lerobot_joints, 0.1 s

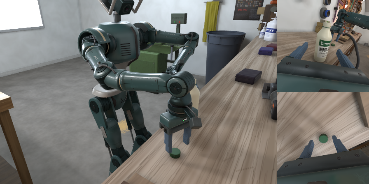R joints 76 34 -53 40 -119 99 -157, 609 -405 52, 0 3 -100, -40 -92 -3, 62. L joints 87 20 -117 108 145 48 122, 499 -108 112, 66 -75 -3, -75 -66 -4, 96. Torso joints 461. Camera 808 -880 460, -54 74 -41, 81 58 -2
{"right_j1.pos": 76.0, "right_j2.pos": 34.3, "right_j3.pos": -52.6, "right_j4.pos": 40.0, "right_j5.pos": -118.7, "right_j6.pos": 98.7, "right_j7.pos": -156.7, "right_grip.pos": 57, "left_j1.pos": 87.4, "left_j2.pos": 19.6, "left_j3.pos": -117.3, "left_j4.pos": 107.7, "left_j5.pos": 145.3, "left_j6.pos": 47.8, "left_j7.pos": 122.0, "left_grip.pos": 87, "t1.pos": 461.2}

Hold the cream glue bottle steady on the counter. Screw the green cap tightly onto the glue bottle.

{"right_j1.pos": 75.9, "right_j2.pos": 33.8, "right_j3.pos": -53.1, "right_j4.pos": 39.3, "right_j5.pos": -119.2, "right_j6.pos": 97.7, "right_j7.pos": -156.8, "right_grip.pos": 57, "left_j1.pos": 85.2, "left_j2.pos": 18.9, "left_j3.pos": -116.4, "left_j4.pos": 106.5, "left_j5.pos": 144.3, "left_j6.pos": 49.6, "left_j7.pos": 122.9, "left_grip.pos": 87, "t1.pos": 461.2}
